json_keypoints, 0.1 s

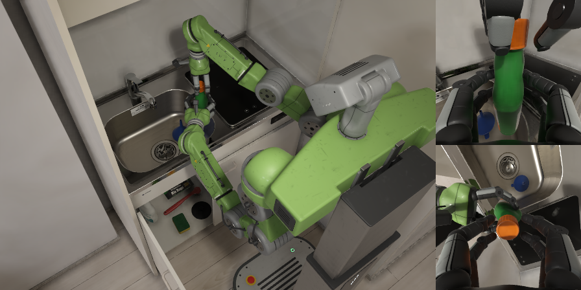R 641 43 922, 0 0 -100, 92 -39 0, 44, tips 18 -30 147, 18 30 146, -18 30 146, -18 -30 146. L 644 42 838, 75 -63 -21, -64 -77 0, 37, tips 19 28 146, 18 -24 146, -18 -27 146, -18 31 146. Camera -276 593 2004, 49 -33 -81, -57 -82 -1
{"right": {"points": [641.0, 43.4, 1041.7, 611.1, 55.3, 921.7, 670.4, 30.3, 921.7], "thumb": [18.4, -30.1, 146.6], "index": [18.4, 30.3, 146.4], "middle": [-18.4, 30.2, 146.4], "ring": [-18.4, -30.3, 146.4]}, "left": {"points": [554.0, 117.0, 863.1, 625.8, 19.9, 838.2, 662.1, 63.2, 838.2], "thumb": [18.6, 28.2, 146.1], "index": [18.4, -24.4, 146.0], "middle": [-18.4, -26.9, 146.1], "ring": [-18.4, 30.8, 145.9]}}

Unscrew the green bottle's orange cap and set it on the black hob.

{"right": {"points": [640.8, 43.4, 1041.4, 615.3, 53.5, 921.4, 665.9, 32.2, 921.4], "thumb": [18.4, -25.6, 146.5], "index": [18.4, 25.4, 146.4], "middle": [-18.4, 25.4, 146.4], "ring": [-18.4, -25.4, 146.4]}, "left": {"points": [553.9, 117.1, 863.5, 630.5, 25.7, 838.6, 657.2, 57.6, 838.6], "thumb": [18.5, -2.4, 133.4], "index": [19.4, 13.6, 126.1], "middle": [-17.4, 13.1, 127.1], "ring": [-17.4, -8.2, 128.9]}}
